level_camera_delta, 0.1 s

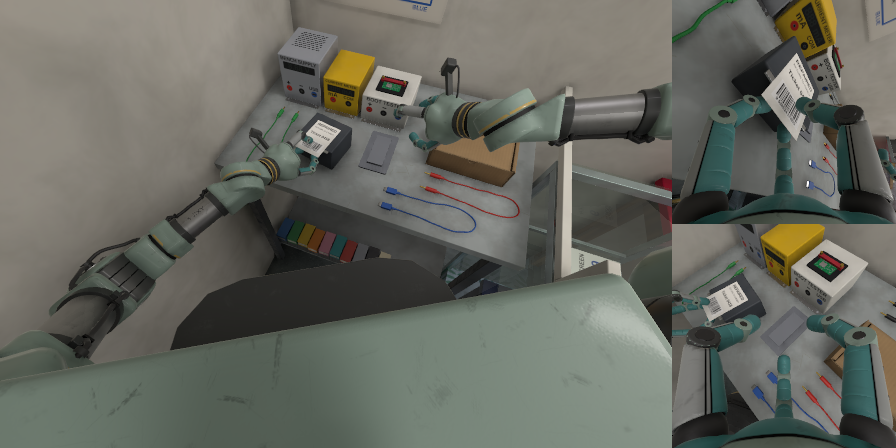R 172 447 498, -37 60 70, 89 45 8, 60, tips 0 -39 147, 33 18 147, -33 19 147. L -78 571 519, 48 42 77, 22 -91 36, 31, tips 0 24 146, 21 -12 147, -20 -12 146. Base. Head -10 62. Camera 648, 0 89 46, 100 0 0

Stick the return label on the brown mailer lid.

R500500500500500500501t500500500i500500500m500500500 L500500500500500500492t500496500i496502500m503502500 B500500500
